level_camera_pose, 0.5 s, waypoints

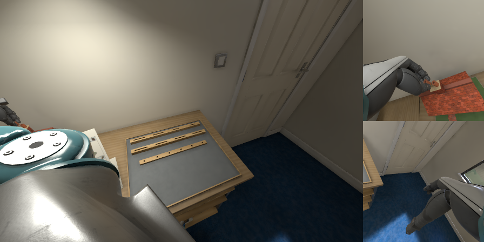R 407 309 59, 0 100 0, 68 0 73, 96, tips 15 -12 123, 21 106 124, 4 106 125. L -734 366 403, -4 100 6, 65 7 -75, 3, tips 14 -37 124, 24 -56 125, 7 -54 125. Base. Head 43 41. Camera 618, 0 66 75, 100 0 0
R602577265500600500568500573096t500500500i500500500m500500500 L316592351496600506565507425003t500500500i500500500m500500500 B500500500 E500500

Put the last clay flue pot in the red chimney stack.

R602577264 L316595350496600506565507424000t501491497i498508497m499503499 E499500
